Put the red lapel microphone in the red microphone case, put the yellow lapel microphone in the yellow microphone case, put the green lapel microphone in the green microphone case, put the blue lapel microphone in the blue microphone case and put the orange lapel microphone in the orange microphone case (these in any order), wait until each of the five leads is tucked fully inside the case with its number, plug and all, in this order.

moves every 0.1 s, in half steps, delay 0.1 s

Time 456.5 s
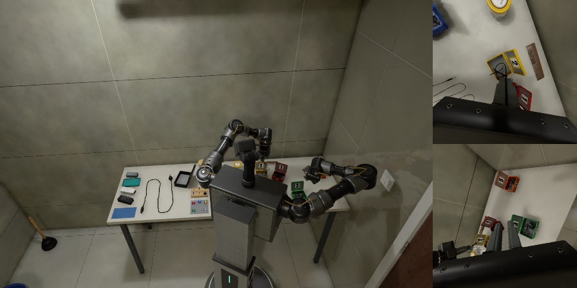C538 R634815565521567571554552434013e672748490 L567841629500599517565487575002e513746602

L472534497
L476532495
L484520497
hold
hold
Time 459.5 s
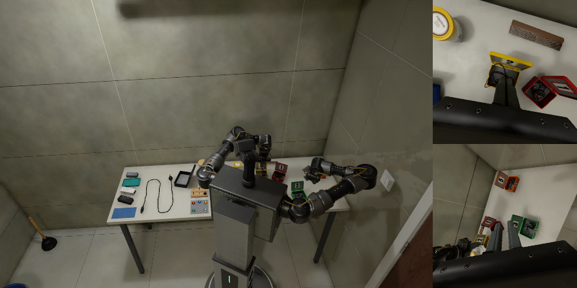C538 R634815565521567571554552434013e671747490 L569856632499598518600502492002e518760602

L502512498500560510500
L502508498500550508500e502508500
L502506498500538506500e502508500
L500504500500520504500
hold
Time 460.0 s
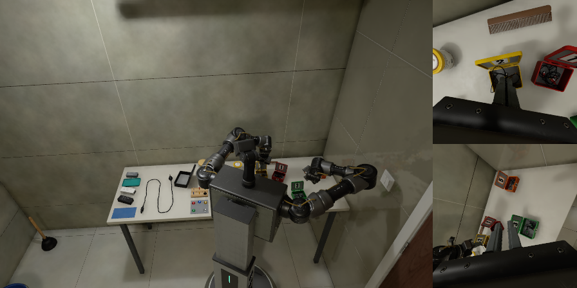C538 R634815565521567571554552434013e672748490 L570859631500598518588509454002e518761602

hold
hold
hold
hold
hold
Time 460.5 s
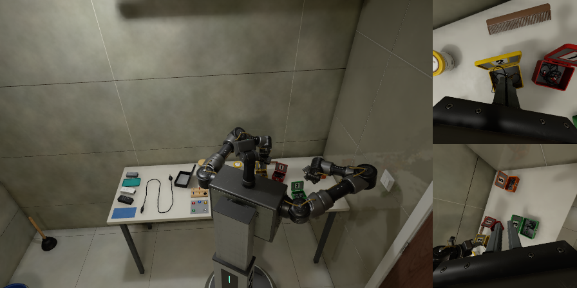C538 R634815565521567571554552434013e671748490 L570859632500598518588509454002e519761602

hold
L500502498500516502500
L500506496498532506500
L502508496498546508500e502510500
L502508496500556510500e502510500
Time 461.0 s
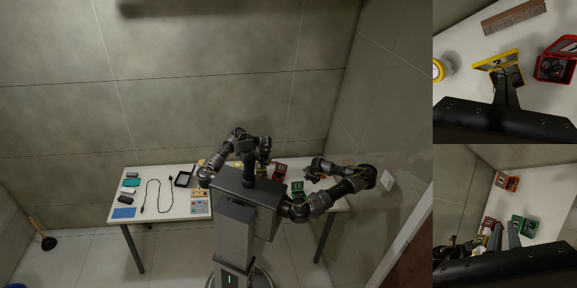C538 R634815565521567571554552434013e671747490 L570860631499599517577511438002e519762601

L502510494500562510500e498510502
L502510494498564510500e500504500
L502510494498562510500e504502498
L502510494500562510500e500506500
L502512496500562510500e502508500
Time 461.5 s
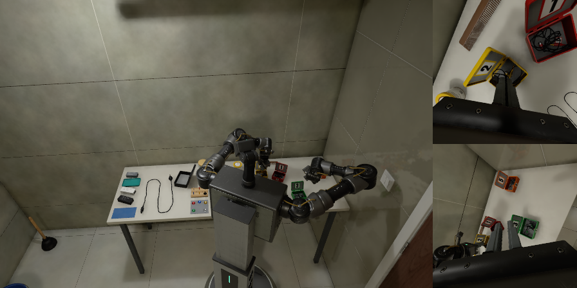C538 R634815565521567571554552434013e671748490 L570862629500598517530516406002e519763601

L500514496498564510500e502508500
L500510498500564510500e504504498
L498514496501562512500e500512502
L500512496501562512500e500512502
L500512498500562510500e502510498
